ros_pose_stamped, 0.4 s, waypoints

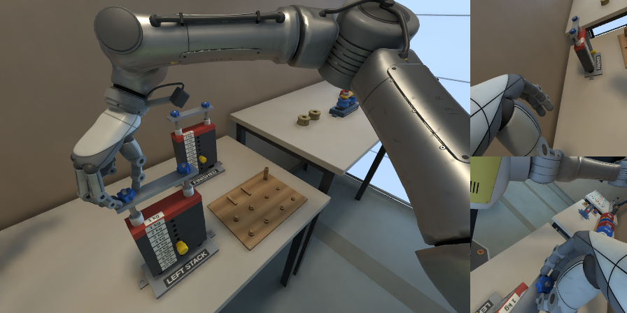R 433 133 301, 0 0 -100, -69 72 0, 27, tips 15 29 134, 26 72 135, 7 71 135, -11 43 71. L 535 419 372, -1 0 -100, -91 42 0, 62, tips 12 -12 134, 26 -90 135, 7 -90 135, -11 -43 71. Base. Head -11 36. Camera 141 -14 571, 79 -15 -59, -19 -98 0
right_pose: {position: {x: 0.4327, y: 0.1333, z: 0.3014}, orientation: {x: 0.372, y: -0.928, z: 0.000, w: 0.001}}
right_gripper: {position: 0.0265}
right_thumb: {thumb_x: 0.0150, thumb_y: 0.0291, thumb_z: 0.1341}
right_index: {index_x: 0.0258, index_y: 0.0722, index_z: 0.1350}
right_middle: {middle_x: 0.0066, middle_y: 0.0714, middle_z: 0.1353}
right_ring: {ring_x: -0.0107, ring_y: 0.0430, ring_z: 0.0710}
left_pose: {position: {x: 0.5351, y: 0.4188, z: 0.3720}, orientation: {x: 0.537, y: -0.844, z: 0.000, w: 0.004}}
left_gripper: {position: 0.0619}
left_thumb: {thumb_x: 0.0122, thumb_y: -0.0118, thumb_z: 0.1338}
left_index: {index_x: 0.0259, index_y: -0.0897, index_z: 0.1350}
left_middle: {middle_x: 0.0072, middle_y: -0.0900, middle_z: 0.1350}
left_ring: {ring_x: -0.0107, ring_y: -0.0432, ring_z: 0.0711}
base: {forward: 0.0000, left: 0.0000, turn_left: 0.000}
head: {pan: -0.191, tilt: 0.625}

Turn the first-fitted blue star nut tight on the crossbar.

right_pose: {position: {x: 0.4325, y: 0.1335, z: 0.3006}, orientation: {x: 0.357, y: -0.934, z: 0.000, w: -0.004}}
right_gripper: {position: 0.0242}
right_thumb: {thumb_x: 0.0150, thumb_y: 0.0280, thumb_z: 0.1341}
right_index: {index_x: 0.0258, index_y: 0.0661, index_z: 0.1350}
right_middle: {middle_x: 0.0066, middle_y: 0.0707, middle_z: 0.1352}
right_ring: {ring_x: -0.0107, ring_y: 0.0430, ring_z: 0.0711}
left_pose: {position: {x: 0.5351, y: 0.4185, z: 0.3722}, orientation: {x: 0.537, y: -0.844, z: 0.000, w: 0.004}}
left_gripper: {position: 0.0615}
left_thumb: {thumb_x: 0.0117, thumb_y: -0.0116, thumb_z: 0.1338}
left_index: {index_x: 0.0259, index_y: -0.0896, index_z: 0.1350}
left_middle: {middle_x: 0.0062, middle_y: -0.0915, middle_z: 0.1354}
left_ring: {ring_x: -0.0108, ring_y: -0.0432, ring_z: 0.0707}
base: {forward: 0.0009, left: -0.0002, turn_left: 0.000}
